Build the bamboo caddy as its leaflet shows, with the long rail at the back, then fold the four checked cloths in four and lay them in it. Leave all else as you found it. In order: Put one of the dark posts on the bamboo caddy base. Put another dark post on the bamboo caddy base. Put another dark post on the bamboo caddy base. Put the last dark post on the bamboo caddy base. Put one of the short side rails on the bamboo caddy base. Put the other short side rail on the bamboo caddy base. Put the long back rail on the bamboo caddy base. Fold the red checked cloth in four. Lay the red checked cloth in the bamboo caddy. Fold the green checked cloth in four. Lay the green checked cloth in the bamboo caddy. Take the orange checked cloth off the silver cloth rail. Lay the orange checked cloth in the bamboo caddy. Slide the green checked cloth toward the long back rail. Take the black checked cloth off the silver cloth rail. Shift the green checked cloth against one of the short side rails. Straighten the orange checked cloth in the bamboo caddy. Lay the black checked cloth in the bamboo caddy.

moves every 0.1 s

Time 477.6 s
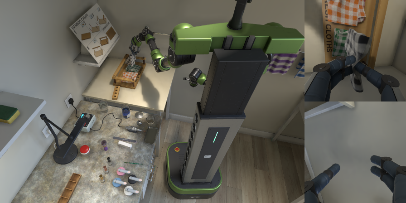C547 R592775573522547585512412545059t500461645i512538647m488537646e652752486 L461756638471595507408470524000t500507643i512492645m488492645e521722548

L464506510506501520500
L472506508505501519500m500508497
L480505505504500516500
L485504503504500512500
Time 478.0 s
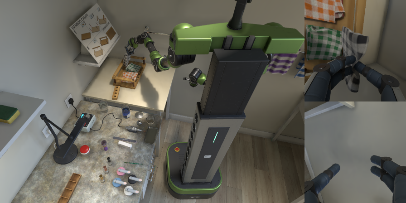C547 R592775573522547585512412545059t500461645i512538647m488537646e652752486 L450758641453587512416451523000t500507643i512493645m488492645e520722548

L491502502503500508500
hold
hold
hold
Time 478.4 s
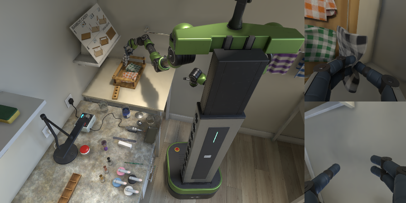C547 R592775573522547585512412545059t500461645i512538647m488537646e652752486 L448759642447584514419445521000t500507643i512493645m488492645e520722548

hold
hold
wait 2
L499503500501500503500
L498509501501500505500
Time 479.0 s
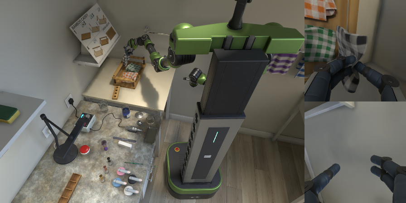C547 R592775573522547585512412545059t500461645i512538647m488537646e652752486 L448759642447584514419445521000t500507643i512493645m488492645e520722548

L496518502502500508500
L497524503502500510500
L503525501502500509500
L511523498502500508500
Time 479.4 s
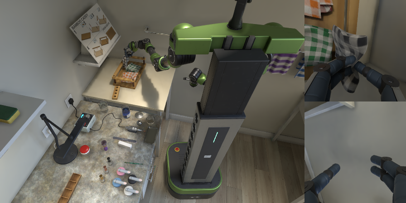C547 R592775573522547585512412545059t500461645i512538647m488537646e652752486 L446764643440579516424438520000t500507643i512493645m488492645e521722549

L520517494
L526511491
L529506492
L527504492
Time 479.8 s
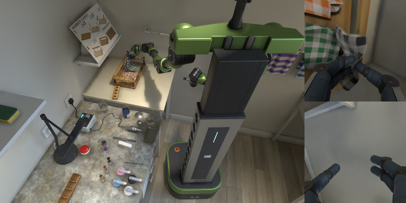C547 R592775573522547585512412545059t500461645i512538647m488537646e652752486 L453770641436575517427434519000t500507643i512493645m488492645e525726546

L523503493
L518503494
L512501496
hold
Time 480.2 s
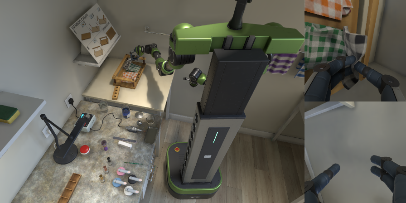C547 R592775573522547585512412545059t500461645i512538647m488537646e652752486 L458771640436575517427434519000t500507643i512493645m488492645e528729544

hold
hold
L501499499
hold
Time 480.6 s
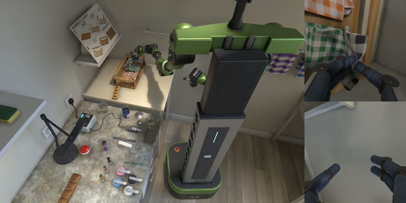C547 R592775573522547585512412545059t500461645i512538647m488537646e652752486 L459771640436575517427434519000t500507643i512493645m488492645e528729544

hold
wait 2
L506501497
L511504496
L519509494
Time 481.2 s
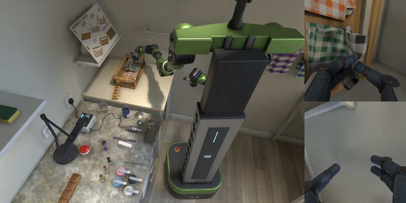C547 R592775573522547585512412545059t500461645i512538647m488537646e652752486 L461772639436575517427434519000t500507643i512493645m488492645e529729543

L524513492501500501500
L527517491501500502500
L527518492
L522516494500500502500
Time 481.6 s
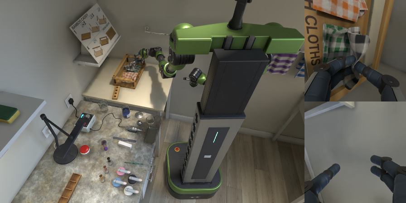C547 R592775573522547585512412545059t500461645i512538647m488537646e652752486 L469778637435574517428433519000t500507643i512493645m488492645e532732540

L517513495
L510508497500500501500
hold
hold
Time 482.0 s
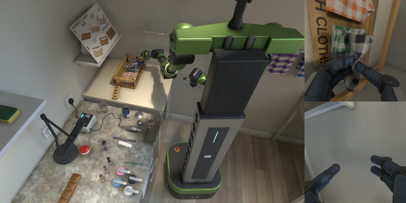C547 R592775573522547585512412545059t500461645i512538647m488537646e652752486 L472781636434573517429432519000t500507643i512493645m488492645e534733540

hold
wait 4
L503501498501500501500
L506505497
L510510496501500503500
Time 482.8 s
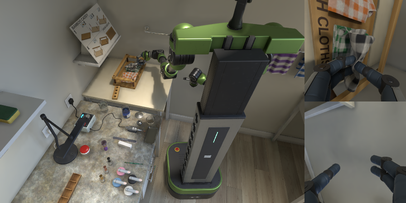C547 R592775573522547585512412545059t500461645i512538647m488537646e652752486 L472782636434573518429432518000t500507643i512493645m488492645e534733540

L512514496
L513517496501500504500
L513518496
L510516497501500503500
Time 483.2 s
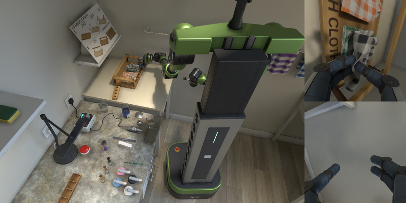C547 R592775573522547585512412545059t500461645i512538647m488537646e652752486 L476787635431570518432429518000t500507643i512493645m488492645e536733540

L508512497
hold
hold
hold
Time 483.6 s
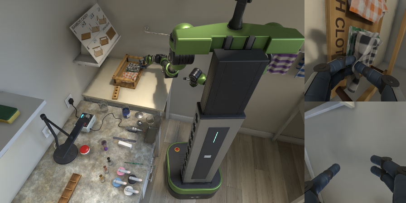C547 R592775573522547585512412545059t500461645i512538647m488537646e652752486 L477790635430569518433428517000t500507643i512493645m488492645e537732541

hold
L501499499
L502499499t500496498i500504498m500504498
L503499499t500505501i500496500m500497500
L504498498t500509503i500492502m500493502
L504497498t500515503i500487502m500487501
L505496497t500508502i500493502m500493501
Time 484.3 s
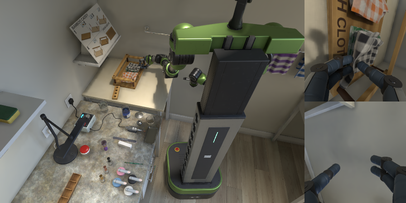C547 R592775573522547585512412545059t500461645i512538647m488537646e652752486 L478790635430569518433428518012t500515645i512486646m488486646e537732541

L506494497t500509500i500491500m500491500
L508493497t500504500i500496500m500496500
L512491496t500507500i500493500m500493500
L515489495t500504500i500496500m500496500
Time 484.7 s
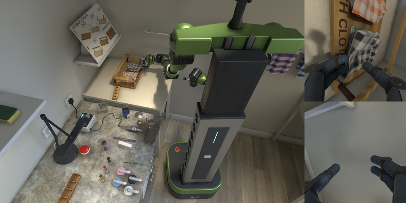C547 R592775573522547585512412545059t500461645i512538647m488537646e652752486 L480788634430569518433428517029t500524645i512478647m488478647e538734539

L519486494t500506500i500494500m500494500
L521483494t500503500
L522481493t500504500i500495500m500495500
L522481493t500504500i500496500m500496500
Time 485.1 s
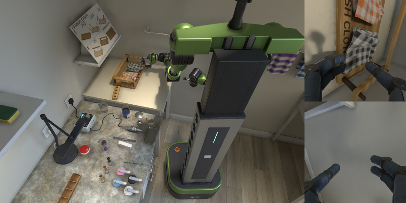C547 R592775573522547585512412545059t500461645i512538647m488537646e652752486 L486783633430569519433428517040t500529645i512472647m488472647e541736535

L519483494
L515486495
hold
hold
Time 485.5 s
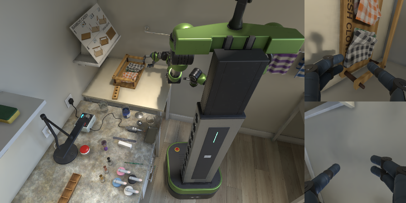C547 R592775573522547585512412545059t500461645i512538647m488537646e652752486 L491779631431569519433428517045t500532645i512470647m488469647e543738532

hold
hold
L494499502499500497500t500499500i500501500m500501500
L486500505497500492500t500497500i500503500m500503500
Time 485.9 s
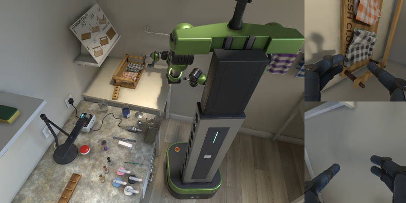C547 R592775573522547585512412545059t500461645i512538647m488537646e652752486 L491779631431570518432429518045t500532645i512470647m488470647e543738532

L475501510496500487500t500496499i500503499
L467503514495500482500t500497500i500503500m500503500
L462505516495500480500t500497500i500502500
L460508517495500479500t500493499i500505499m500505499
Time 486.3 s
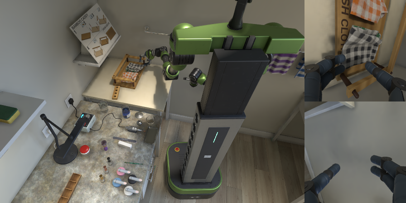C547 R592775573522547585512412545059t500461645i512538647m488537646e652752486 L481781636445583514420444521037t500527645i512473646m488473647e537734538

L463516515495500481500t500499500i500501500m500501500
L468524513496500483500t500496499i500504499m500504499
L476526509497500487500t500499501i500502501m500502501
L484522506498500491500t500496500i500502500m500503500
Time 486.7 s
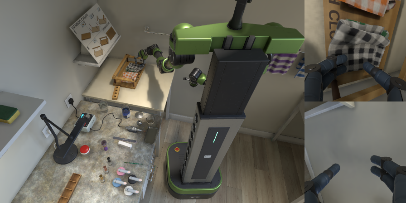C547 R592775573522547585512412545059t500461645i512538647m488537646e652752486 L472788640460591509412459523030t500524645i512477646m488476646e529726547

L491513502t500500501i500501501m500501501
hold
hold
L501499499t500501500
hold
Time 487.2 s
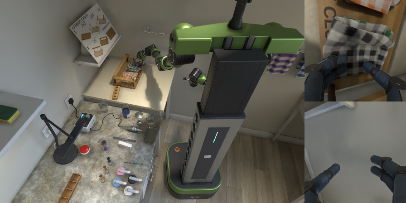C547 R592775573522547585512412545059t500461645i512538647m488537646e652752486 L470791640463593509411462524029t500523646i512477647m488477647e527722550

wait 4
L501499499
hold
L501500499
hold
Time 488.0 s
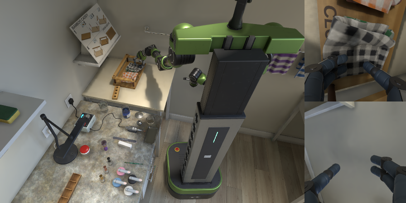C547 R592775573522547585512412545059t500461645i512538647m488537646e652752486 L470791641463593509411462524030t500524646i512477647m488477647e527722551

hold
L499499499
L498499499
L496499499
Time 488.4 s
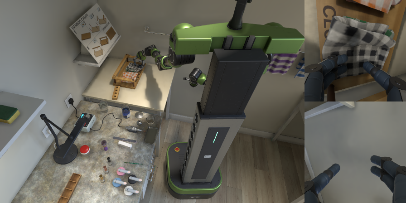C547 R592775573522547585512412545059t500461645i512538647m488537646e652752486 L470791641463593509411462524030t500524646i512477647m488477647e526721551

L495500500501500501500
L494500500
L494500500501500502500
L493499500
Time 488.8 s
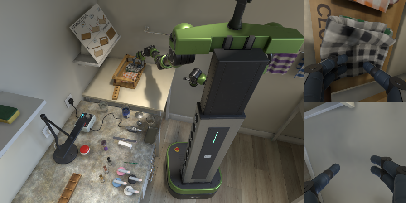C547 R592775573522547585512412545059t500461645i512538647m488537646e652752486 L468792641462592510411461523030t500524646i512477647m488477647e526720552

L494499500m500500499
L494499500500500501500
L496499500
L497499499500500501500
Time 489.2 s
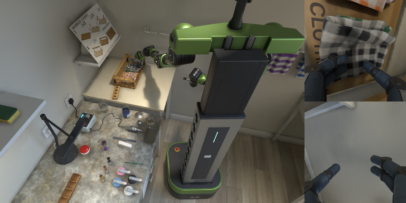C547 R592775573522547585512412545059t500461645i512538647m488537646e652752486 L466792642461592509411460523030t500524646i512477647m488477646e524718553

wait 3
Lm500499501
hold
hold
Li500500499
L501498499t500502500i500498499m500498500
L502490498i500498500
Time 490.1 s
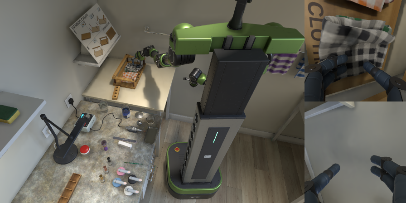C547 R592775573522547585512412545059t500461645i512538647m488537646e652752486 L465792642461591509412460523031t500525646i512477646m488477647e524718554

L503481498t500503500i500496500m500495500
L507473495t500503500
L511469493501500500500t500503500i500497500
L514470490t500504500i500496500m500497500
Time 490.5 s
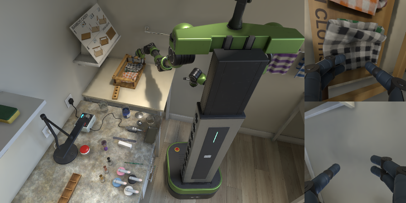C547 R592775573522547585512412545059t500461645i512538647m488537646e652752486 L467786641461591510412460523038t500528646i512473646m488472647e526723549

L516473488
L518476487t500504500i500495500m500496500
L520478486
L522479485500501500500t500505500i500495500m500495500
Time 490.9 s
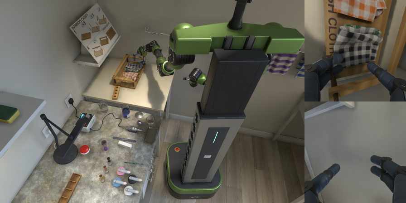C547 R592775573522547585512412545059t500461645i512538647m488537646e652752486 L472777637461591510412459523047t500533646i512468646m488468647e529729543

L524481482t500503500i500497500m500497500
L528484479500500499500t500505500i500495500m500495500
L531486477500500498500t500503500i500497500m500497500
L533488475499500497500t500505500i500495500m500495500
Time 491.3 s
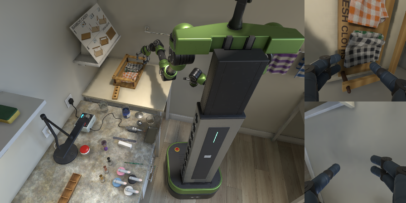C547 R592775573522547585512412545059t500461645i512538647m488537646e652752486 L480773632462592511411460523056t500537646i512464646m488464647e533735537

L534489474499500497500t500503500i500497500m500497500
L535490473499500497500t500506500i500494500m500494500
L535490472499500497500t500503500i500497500m500497500
L535490472t500506500i500494500m500494500
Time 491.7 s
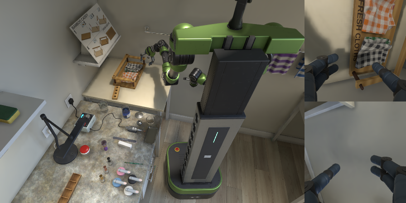C547 R592775573522547585512412545059t500461645i512538647m488537646e652752486 L491769623465593510410463524066t500542646i512459646m488459647e537740530

L535490473499500497500t500503500i500497500m500497500
L535490473499500497500t500506500i500494500m500494500
L535490473t500503500i500497500m500497500
L533490475499500497500t500505500i500495500m500495500
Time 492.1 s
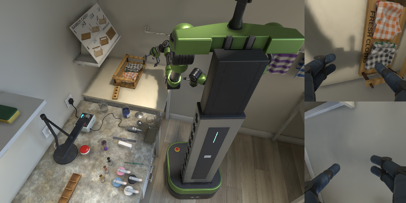C547 R592775573522547585512412545059t500461645i512538647m488537646e652752486 L502767615467594510409466524077t500548646i512454646m488454647e541743523

L530491477t500503500
L525493481499500498500t500503500i500496500m500496500
L519494484t500502500
L513496489499499499500
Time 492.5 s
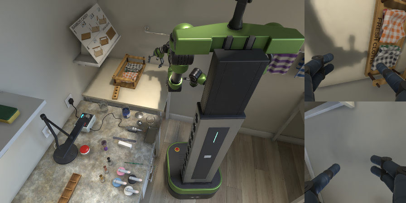C547 R592775573522547585512412545059t500461645i512538647m488537646e652752486 L510765609469595509409468525084t500551646i512450646m488450647e543745518

hold
hold
hold
hold
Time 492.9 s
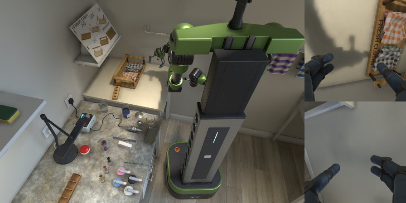C547 R592775573522547585512412545059t500461645i512538647m488537646e652752486 L511764608470595508408468524084t500551646i512450646m488450647e543745518

hold
hold
hold
hold
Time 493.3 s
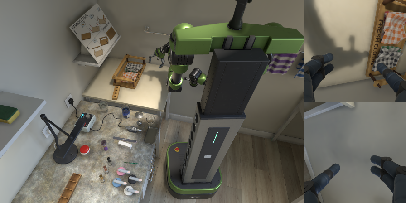C547 R592775573522547585512412545059t500461645i512538647m488537646e652752486 L511764608470595508408468524084t500551646i512450646m488450647e543745518

hold
hold
hold
hold
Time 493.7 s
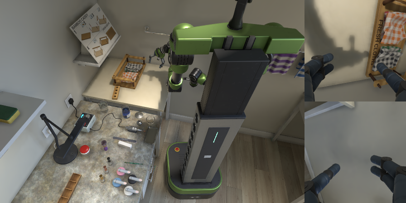C547 R592775573522547585512412545059t500461645i512538647m488537646e652752486 L511764608470595508408468524084t500551646i512450646m488450647e543745518

done
